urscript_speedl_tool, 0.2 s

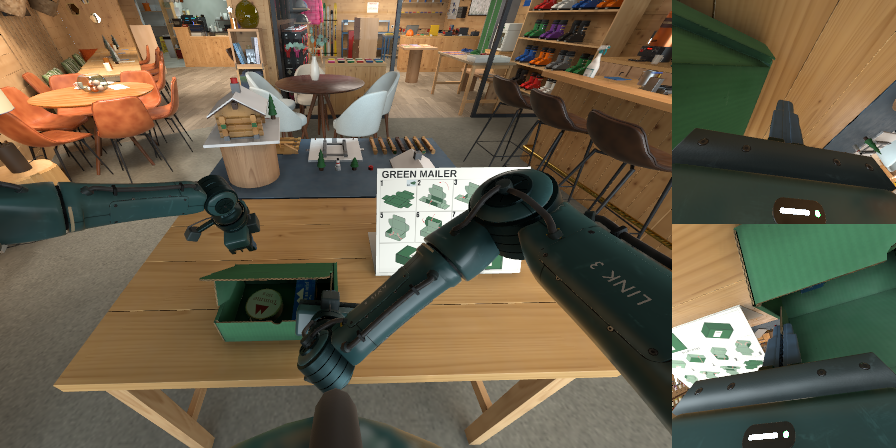R -12 468 333, 0 52 86, -100 -6 4, 2. L -217 462 483, 4 94 33, -24 -31 92, 0. Base. Head 0 39. Camera 588, 0 63 78, 100 0 0

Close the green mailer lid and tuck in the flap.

speedl(in_tool([0.000, 0.000, 0.000, 0.00, 0.00, 0.00]), a=5) # right
rq_move(255) # right
speedl(in_tool([-0.214, -0.066, 0.105, 0.22, 0.22, 0.57]), a=5) # left
rq_move(255) # left
set_base([0.000, 0.000, 0.00])
set_head([0.00, 0.00])
